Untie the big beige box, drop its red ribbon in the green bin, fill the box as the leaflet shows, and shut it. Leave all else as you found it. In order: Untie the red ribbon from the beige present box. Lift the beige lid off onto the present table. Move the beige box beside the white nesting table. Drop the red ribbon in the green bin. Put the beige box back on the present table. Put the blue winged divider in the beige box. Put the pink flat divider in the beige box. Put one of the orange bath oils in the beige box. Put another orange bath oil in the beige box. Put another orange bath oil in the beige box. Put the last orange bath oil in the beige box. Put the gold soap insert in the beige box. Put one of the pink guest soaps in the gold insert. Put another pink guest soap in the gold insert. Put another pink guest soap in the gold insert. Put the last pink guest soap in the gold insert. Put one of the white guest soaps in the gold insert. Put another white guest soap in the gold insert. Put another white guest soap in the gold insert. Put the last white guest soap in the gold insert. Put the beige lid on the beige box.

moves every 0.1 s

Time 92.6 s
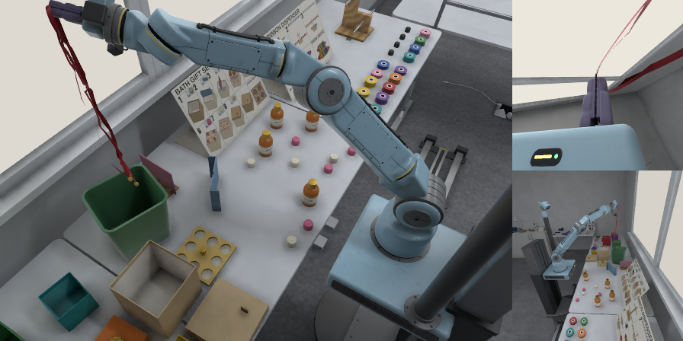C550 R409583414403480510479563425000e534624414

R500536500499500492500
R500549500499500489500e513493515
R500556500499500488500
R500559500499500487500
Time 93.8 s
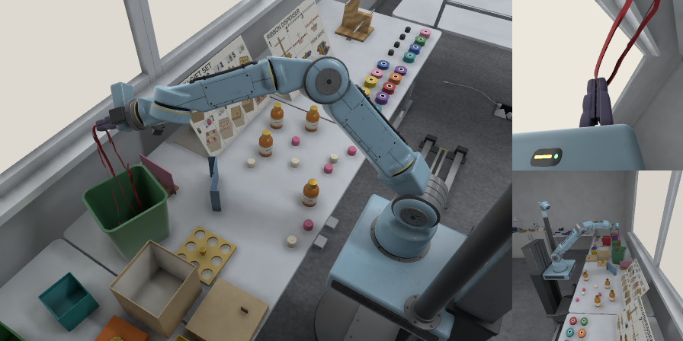C550 R409656414411544509520557421000e536626425

R500557500499500481500
R500556500499500480500
R500553500498500481500
R500553500498500481500
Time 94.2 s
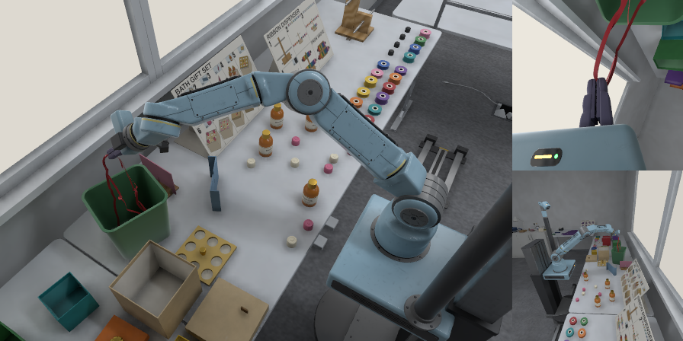C550 R409680414427568508535547419000e527636427

R500553500498500480500e476534500
R500552500498500480500
R500550501498500481500
R500546500498500482500
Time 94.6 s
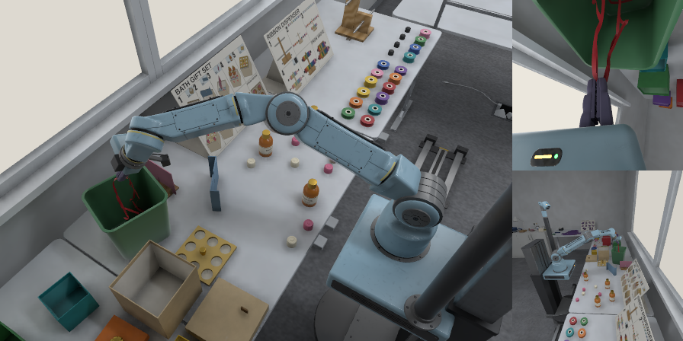C550 R409702414449586505547532418000e517651425

R500536500499500487500
R500523500499500492522
R501510500500500496500
hold
